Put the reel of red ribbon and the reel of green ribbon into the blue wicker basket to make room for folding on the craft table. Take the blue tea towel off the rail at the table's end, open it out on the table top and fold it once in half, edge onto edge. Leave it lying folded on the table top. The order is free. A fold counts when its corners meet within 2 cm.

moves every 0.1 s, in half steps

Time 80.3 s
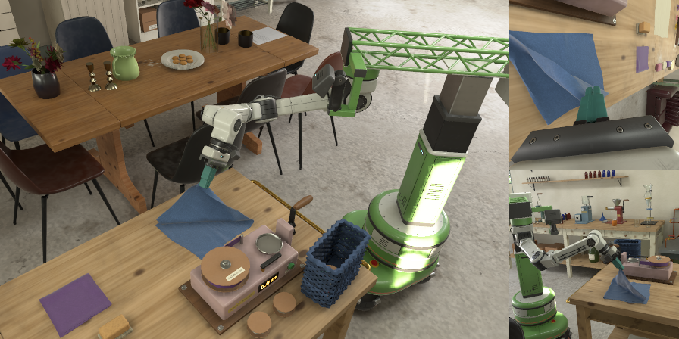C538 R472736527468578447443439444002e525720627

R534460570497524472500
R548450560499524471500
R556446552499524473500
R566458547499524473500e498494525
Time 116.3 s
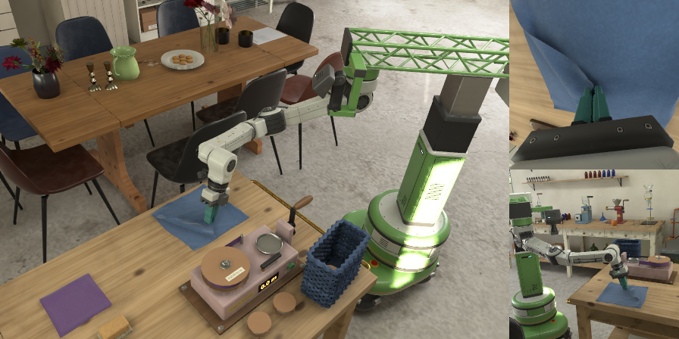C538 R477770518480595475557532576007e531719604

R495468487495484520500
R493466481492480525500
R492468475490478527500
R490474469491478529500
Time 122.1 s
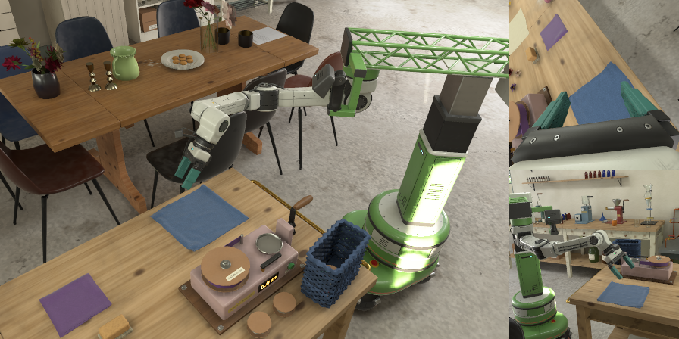C538 R452735529453576456467531589094e524704622

R436508516473528499500
R436508516473528499500
R438510516475526500500
R441508513477524500500
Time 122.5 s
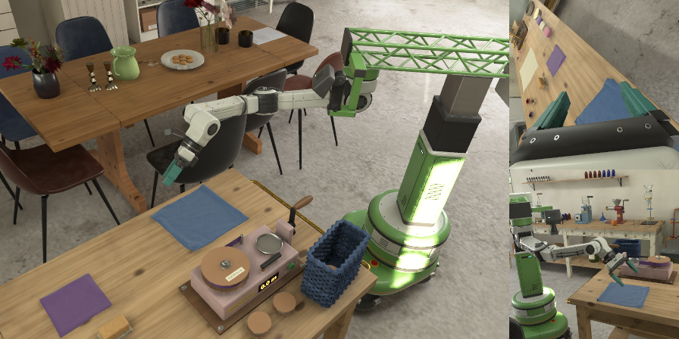C538 R438737532444568453485548586094e524708622

R453504512482520501500
R469504508486516502500
R483502504
R492500502498502500500
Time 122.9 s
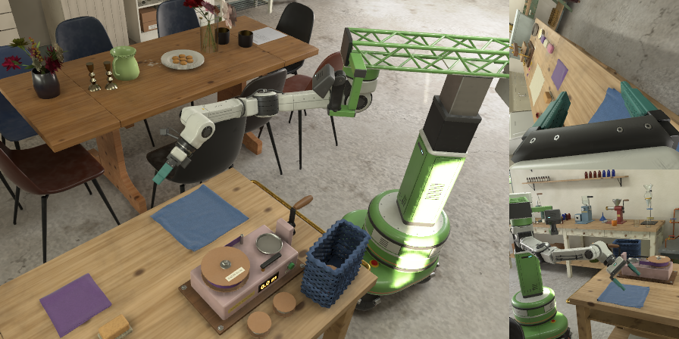C538 R432738533440564452493555583094e525710620

hold
hold
hold
hold
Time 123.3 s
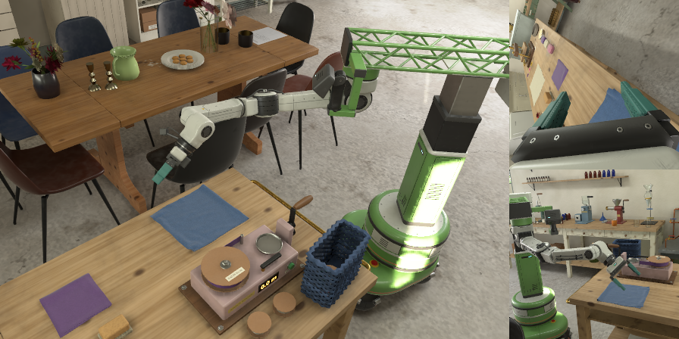C538 R432738533440564452493555583094e525710620

hold
hold
hold
hold
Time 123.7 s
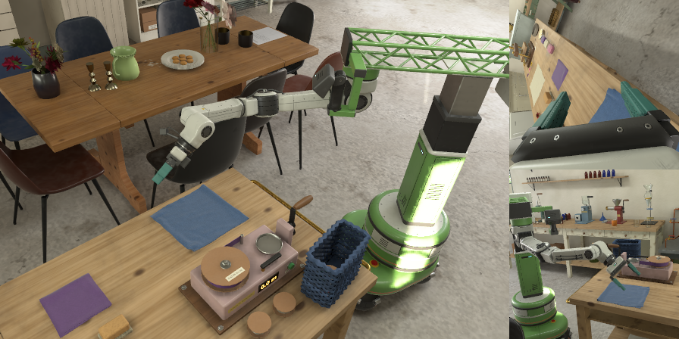C538 R432738533440564452493555583094e525710620

done
